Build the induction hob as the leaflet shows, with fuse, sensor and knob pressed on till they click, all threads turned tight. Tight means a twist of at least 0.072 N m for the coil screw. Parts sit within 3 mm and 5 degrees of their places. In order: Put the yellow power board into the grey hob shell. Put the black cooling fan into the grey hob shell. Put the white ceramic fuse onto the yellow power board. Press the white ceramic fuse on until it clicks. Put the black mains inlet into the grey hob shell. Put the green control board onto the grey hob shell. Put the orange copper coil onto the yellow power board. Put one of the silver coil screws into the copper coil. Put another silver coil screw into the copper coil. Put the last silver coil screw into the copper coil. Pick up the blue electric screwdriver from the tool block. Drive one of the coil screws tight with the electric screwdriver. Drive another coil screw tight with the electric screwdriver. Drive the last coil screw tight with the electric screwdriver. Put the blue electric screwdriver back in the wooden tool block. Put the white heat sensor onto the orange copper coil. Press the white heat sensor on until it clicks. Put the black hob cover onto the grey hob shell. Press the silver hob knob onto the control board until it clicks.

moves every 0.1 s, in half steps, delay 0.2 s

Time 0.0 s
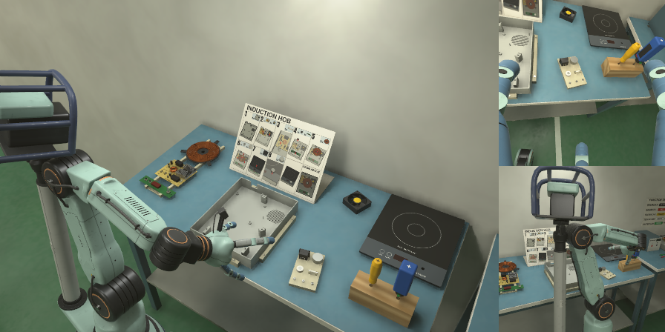C540 R490718427566559547548514414142t500418647i571541647m429541647e380666450

hold
R500496500
R500484500e499486498
R500470500e499470498
R501458502e497460497
R501450502e497460500
R500452500e499460498
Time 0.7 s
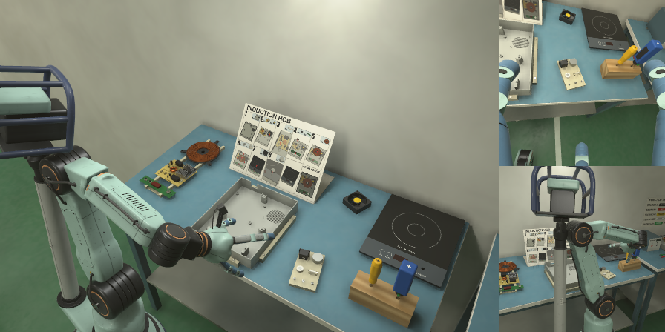C540 R490713427566559547548514414142t500418647i571541647m429541647e380663450

R500458500e499458498
R501456502502500499500e499456498
R501458502e499454498
R500456500e500452497
R500458500e499452496
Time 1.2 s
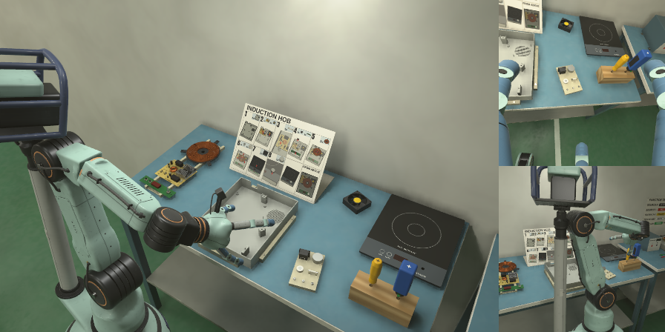C540 R490699428566558547548514414142t500418647i571541647m429541647e379649450

R502460499e499452496
R500462500e499452496
R500468500e498452494
R500478500498500501500e499458493
R500494500e499478496
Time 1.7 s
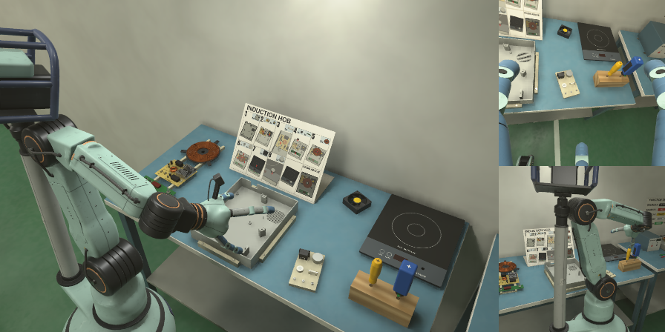C540 R490688428566558547549515414142t500418647i571541647m429541647e379636448

hold
hold
hold
hold
hold
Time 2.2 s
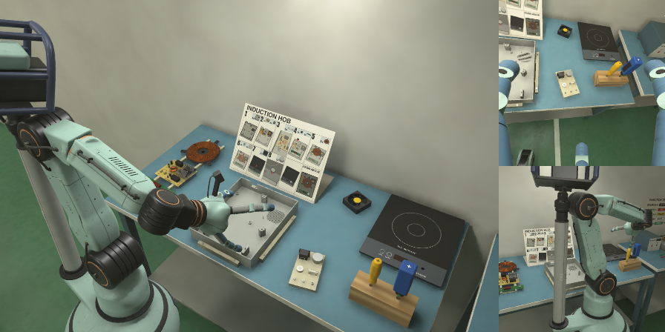C540 R490688427566559547548514414142t500418647i571541647m429541647e379633448

B505496502
B513490507
B522484512
B530478516
B536472519
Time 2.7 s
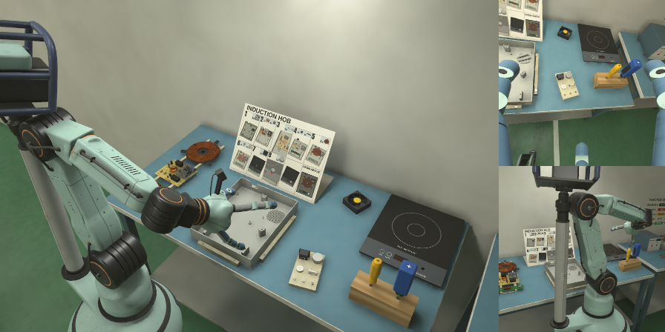C540 R495688430565559548550514415142t500418647i571541647m429541647e385634449

B541469521
B544468522
B545467523
B543468523
B540470521
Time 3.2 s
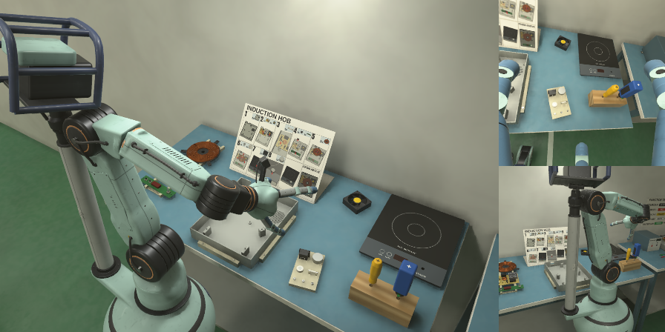C540 R523688443561559553557514419142t500418647i571541647m429541647e410634452

B535474518
B528479515
B519485511
B511492506
hold
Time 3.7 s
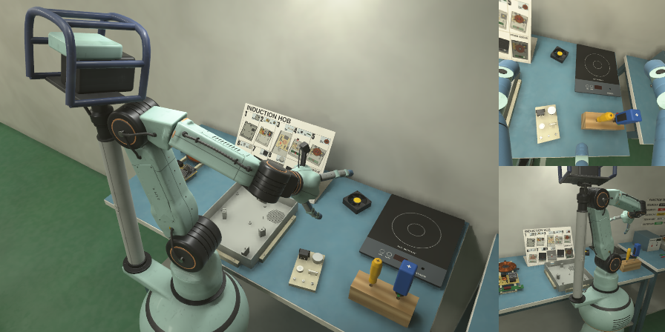C540 R544688455557559557562514423142t500418647i571541647m429541647e430633456

hold
hold
hold
hold
hold
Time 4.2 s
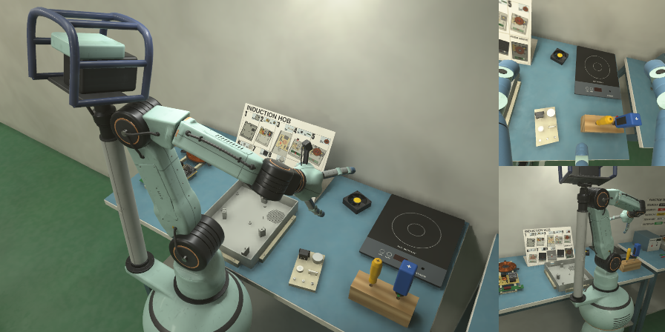C540 R543688455557559557562514423142t500418647i571541647m429541647e431634457

hold
hold
hold
R494504508498498501500t500504500i497498500m503498500
R483510517498494504500t500509503i489494504m511493504
R474516528497492505500t500503500i498499500m502499500
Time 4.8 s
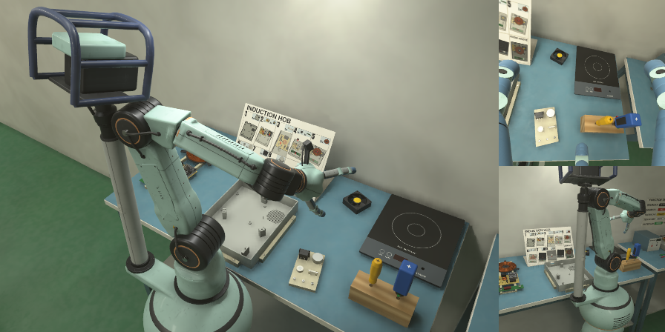C540 R544688455557559557562514423142t500418647i571541647m429541647e430634457

R480514523498492504500t500510502i486492503m514492503
Rt500498499i503502499m497502499
Rt500508501i489494502m511494502
Rt500494498i507504497m493505497
hold
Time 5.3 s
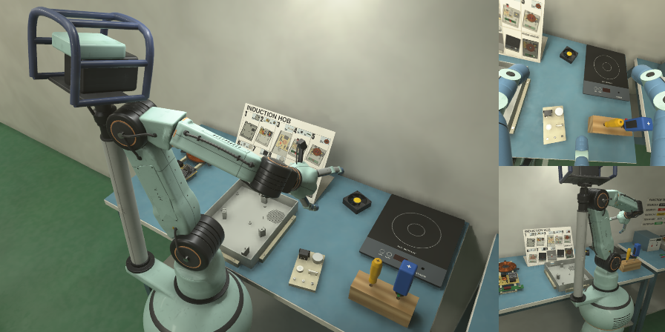C540 R539691460552562559566515426128t500426648i562536649m438535649e428634456

R498500501i509505497m491505497
R499504508500496503500
R499506517497492505500
R492512528495488507500
R483518536497486508500
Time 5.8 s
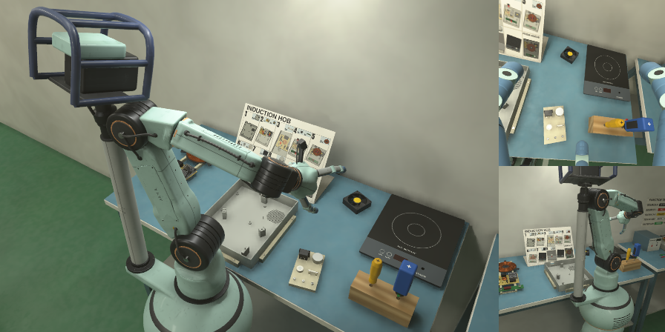C540 R539691461551562560566516427139t500422647i567539647m433539647e428634456

R477520541497484508500
R476520542495482510500
R473518542495480510500
R471520540495480510500
R470520539492482509500
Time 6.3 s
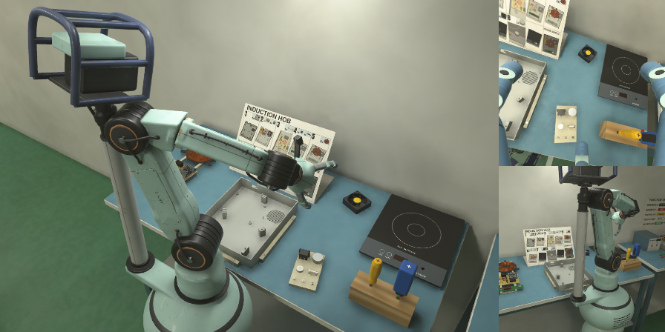C540 R534696471536569563575518437140t500422647i567539647m433539647e428633449

R466520537492482509500
R463518537494480508500
R463520537494478508500
R466520537491478508500
R469518537491478508500
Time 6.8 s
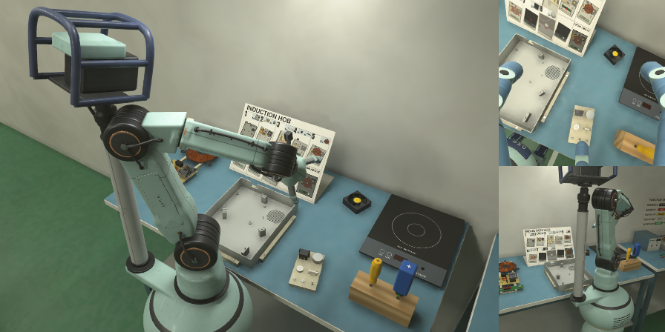C540 R525701481521575563583521448140t500422647i567539647m433539647e428633444

R471516540491478508500
R473516542488476508500
R477516546487474506500
R481516551487472506500
R481516558488470505500
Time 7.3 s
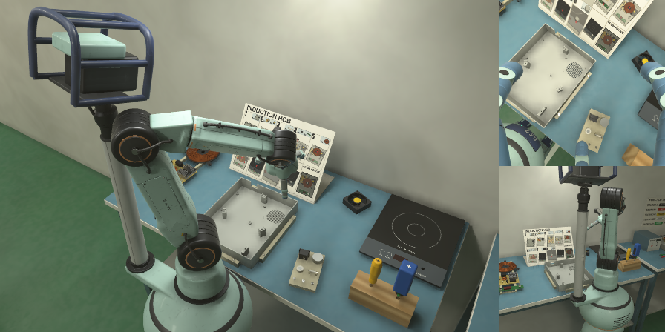C540 R516707492502582558591523465140t500422647i567539647m433539647e433631437

R477518565487468503500
R471522570489466499500
R468522573493466492500
R463524577497466490500
R460524579498466489500
